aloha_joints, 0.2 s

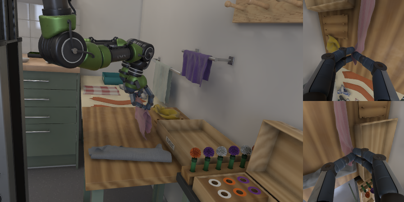R joints -38 2 93 8 -106 39, 431 22 145, 45 0 -89, 89 1 45, 0, tips 0 -4 142, 12 7 145, -12 7 145. L joints 0 -11 107 0 -109 0, 429 221 146, 45 0 -89, -89 0 -45, 0, tips 0 6 143, 12 -6 145, -12 -6 144. Torso joints 794. Camera 199 -919 455, 25 93 -28, 97 -23 10
[0.003, -0.193, 1.864, 0.005, -1.899, -0.002, 0.00, 0.000, 0.006, 0.143, 0.012, -0.006, 0.145, -0.012, -0.006, 0.144, -0.663, 0.035, 1.629, 0.139, -1.847, 0.680, 0.00, 0.000, -0.004, 0.142, 0.012, 0.007, 0.145, -0.012, 0.007, 0.145, 0.794]

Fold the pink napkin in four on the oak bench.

[0.001, -0.178, 1.865, -0.001, -1.899, -0.005, 0.00, 0.000, -0.003, 0.138, 0.012, 0.002, 0.141, -0.012, 0.002, 0.141, -0.655, 0.043, 1.635, 0.133, -1.848, 0.679, 0.00, 0.000, 0.005, 0.138, 0.012, -0.002, 0.141, -0.012, -0.001, 0.141, 0.794]
